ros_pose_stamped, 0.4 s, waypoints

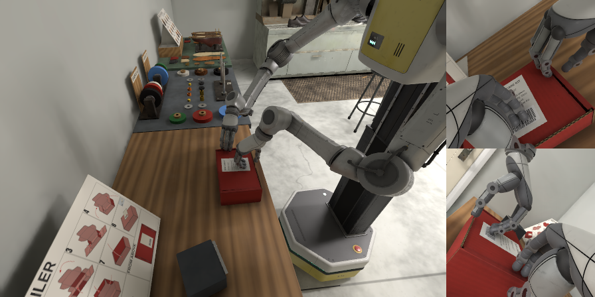R 614 -80 83, 22 43 -87, 25 84 48, 24, tips 15 31 134, 25 71 135, 7 71 135, -12 71 132. L 547 31 96, -17 -6 -98, -99 4 17, 33, tips 14 -24 134, 25 -74 135, 6 -74 134, -11 -77 132. Base. Camera 718 653 715, -8 -75 -65, -99 13 -2
right_pose: {position: {x: 0.6142, y: -0.0803, z: 0.0832}, orientation: {x: 0.152, y: 0.956, z: 0.238, w: 0.079}}
right_gripper: {position: 0.0237}
right_thumb: {thumb_x: 0.0153, thumb_y: 0.0310, thumb_z: 0.1340}
right_index: {index_x: 0.0246, index_y: 0.0705, index_z: 0.1353}
right_middle: {middle_x: 0.0065, middle_y: 0.0712, middle_z: 0.1353}
right_ring: {ring_x: -0.0115, ring_y: 0.0712, ring_z: 0.1316}
left_pose: {position: {x: 0.5468, y: 0.0315, z: 0.0959}, orientation: {x: 0.693, y: -0.715, z: -0.037, w: 0.082}}
left_gripper: {position: 0.0334}
left_thumb: {thumb_x: 0.0142, thumb_y: -0.0244, thumb_z: 0.1344}
left_index: {index_x: 0.0247, index_y: -0.0735, index_z: 0.1351}
left_middle: {middle_x: 0.0065, middle_y: -0.0744, middle_z: 0.1345}
left_ring: {ring_x: -0.0109, ring_y: -0.0774, ring_z: 0.1317}
base: {forward: 0.0000, left: 0.0000, turn_left: 0.000}

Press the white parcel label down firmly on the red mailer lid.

right_pose: {position: {x: 0.6145, y: -0.0801, z: 0.0801}, orientation: {x: 0.153, y: 0.957, z: 0.235, w: 0.077}}
right_gripper: {position: 0.0228}
right_thumb: {thumb_x: 0.0148, thumb_y: 0.0310, thumb_z: 0.1339}
right_index: {index_x: 0.0253, index_y: 0.0702, index_z: 0.1352}
right_middle: {middle_x: 0.0066, middle_y: 0.0691, middle_z: 0.1353}
right_ring: {ring_x: -0.0115, ring_y: 0.0716, ring_z: 0.1316}
left_pose: {position: {x: 0.6046, y: 0.0288, z: 0.0956}, orientation: {x: 0.693, y: -0.715, z: -0.039, w: 0.084}}
left_gripper: {position: 0.0376}
left_thumb: {thumb_x: 0.0141, thumb_y: -0.0245, thumb_z: 0.1344}
left_index: {index_x: 0.0246, index_y: -0.0776, index_z: 0.1361}
left_middle: {middle_x: 0.0064, middle_y: -0.0786, middle_z: 0.1364}
left_ring: {ring_x: -0.0109, ring_y: -0.0775, ring_z: 0.1318}
base: {forward: 0.0000, left: 0.0001, turn_left: 0.000}
